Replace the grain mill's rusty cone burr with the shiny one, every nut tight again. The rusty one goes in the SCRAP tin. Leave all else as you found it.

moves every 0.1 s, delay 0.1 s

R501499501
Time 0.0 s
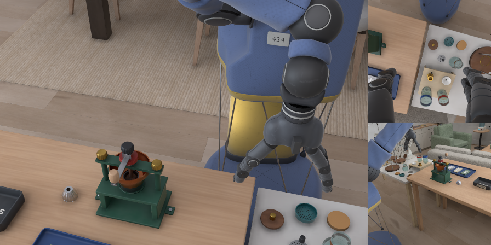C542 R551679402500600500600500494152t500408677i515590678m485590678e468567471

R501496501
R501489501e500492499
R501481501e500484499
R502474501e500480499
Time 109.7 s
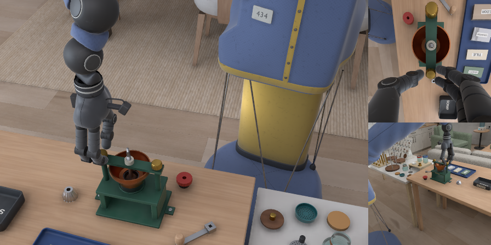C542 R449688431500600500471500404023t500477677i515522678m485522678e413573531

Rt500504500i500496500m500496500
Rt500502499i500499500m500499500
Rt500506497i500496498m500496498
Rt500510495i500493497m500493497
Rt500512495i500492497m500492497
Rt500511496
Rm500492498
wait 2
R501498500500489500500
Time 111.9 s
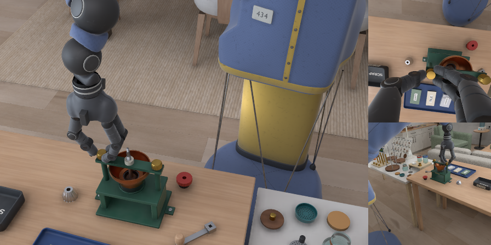C542 R448688430500600500599500490014t500481676i515518677m485518678e421562530

R502499499500450500500
R502499499500449500500e512488496
R502499499499449500500
R503499499499450500500e512488497
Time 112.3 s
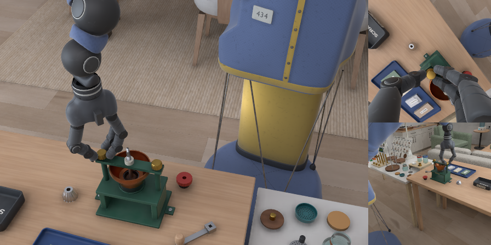C542 R449688430500600500580500560014t500481676i515518677m485518678e426556529

R503499500500450500500
R503499500500451500500
R503499500499452500500e505496498
R503499501499452500500e500500499
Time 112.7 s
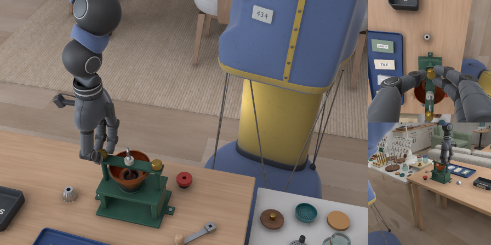C542 R449688429500600500518500598014t500482676i515519677m485518678e432550528

R503499501500452500500e498503499
R503499501500452500500e498503499
R503499502500452500500e498502500
R502499502500452500500e498502500
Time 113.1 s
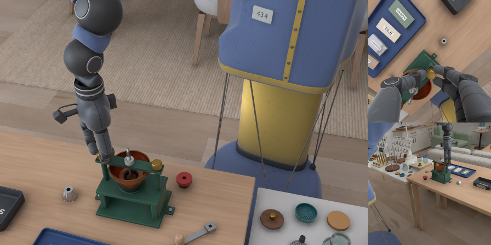C542 R450688429500600500448500586014t500482676i515519677m485519678e433550528

R502499502500452500500e497503500
R502499502500452500500e497503500
R501499502500452500500e497502500
R501499502500453500500e497502500
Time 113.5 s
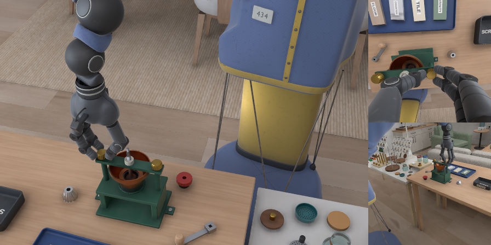C542 R450687430500600500402500521014t500482676i515519677m485519678e433549529

R501499502500459500500e492508501
R501499502500467500500e485515501
R501499501500479500500e486514501
R501499501500492500500m500492496
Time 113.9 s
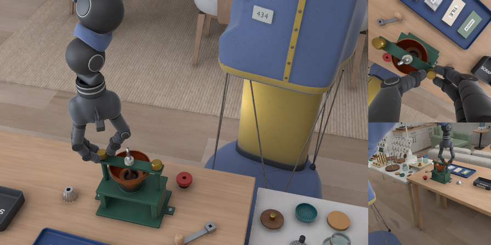C542 R450687431500600500406500466014t500482676i515519677m485518678e428553530

hold
R501499500500500500500
hold
Rt500509497i500494498m500493498
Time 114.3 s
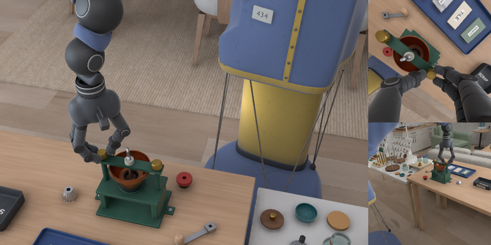C542 R450687431500600500407500462014t500482676i515519677m485518677e428553530

Rt500504498i500497499m500497499
Rt500499500i500501500m500501500e494508498
R501498500500501501500t500498500i500502500m500502500e490512499
Rt500497500i500503500m500503500e490512499
R502498500500508500500e487516499
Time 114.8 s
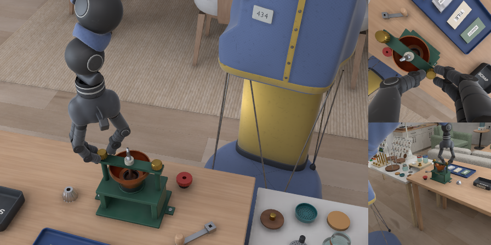C542 R450687431500600500407500463018t500479676i515520677m485520677e426556530

R502497500500519500500i500501500
R501498500500531500500t500498500
R502498499500542500500i500501500
R502499499500548500500t500498500
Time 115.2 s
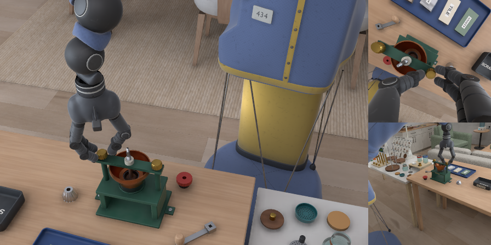C542 R450687430500600500401500489022t500477676i515522677m485522677e422561530

R501498499500549500500i500502501m500501501
R501499499500549500500e493513497
R501498499500549500500
R501498500501549500500
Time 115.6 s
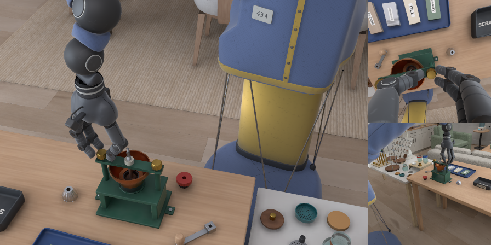C542 R450687430500600500419500558025t500476676i515523678m485523678e418566530

R500499500501549500500e492513497
R500499500500549501500
R500499500500549501500
R500499500500549500500e493512499
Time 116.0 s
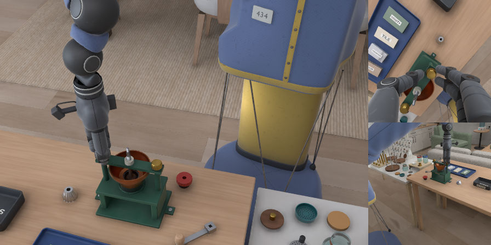C542 R450687430500600500488500599025t500475676i515524678m485523678e414573529

R499498500500549500500
R500498501500549500500
R501499502500549500500e494511499
R501499501500549500500
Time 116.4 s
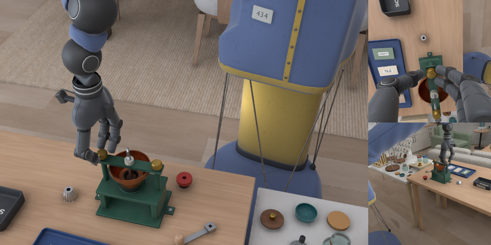C542 R449687430500600500550500587025t500475676i515524678m485523678e412576529

R500499501501549500500
R500499502501549500500e495511499
R501498502500549501500
R502498502500549501500e495509500
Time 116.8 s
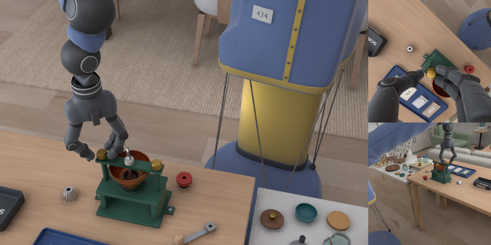C542 R448687430500600500595500530025t500475676i515524678m485523678e409580529

R502499502500549500500
R502499502500549500500e495510500
R501499502500548500500
R502498501500546500500e497507499
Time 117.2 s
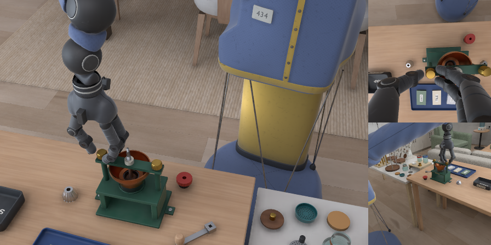C542 R449687431500600500587500450025t500475676i515524678m485523678e407584530

R502498501500545500500e503494500
R503498502500544500500e503493501
R503498501500544500500
R502499501500546500500e496509499
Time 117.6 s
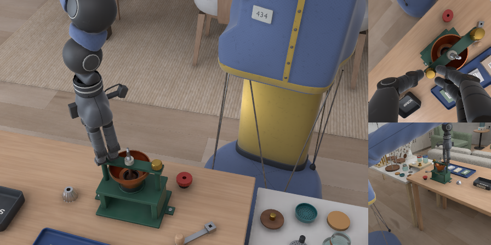C542 R449687431500600500544500410025t500475676i515524678m485523678e408582530

R502500501500546500500t500503500i500496500m500496500e497507499
R503500500500539500500t500504500i500495500m500495500e500500500
R503499500500529500500t500504500i500495500m500495500
R502499500500517500500t500504500i500495500m500496500
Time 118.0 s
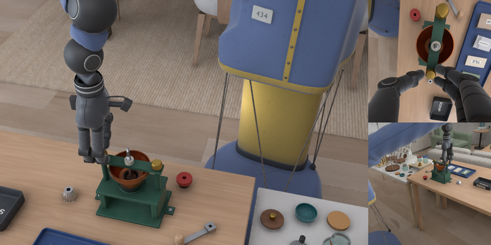C542 R449687431500600500475500403019t500478676i515520678m485520678e408584529

R501500501500505500500t500501499i500499499m500498499
R501499501500491500500t500504498i500497498m500495498
R501499501500478500500t500507497i500495497m500493497e501497501
R500499501500466500500t500508497i500494498
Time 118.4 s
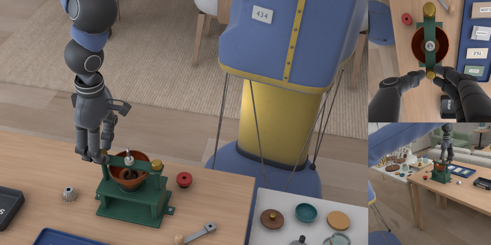C542 R450688431500600500471500404017t500479676i515519678m485519678e407584529

R500498501500457500500t500508497i500494498m500493497e503494501
R500498500500453500500t500509497i500493498m500492497
R500498500499452500500e503493501
R500498499499451500500
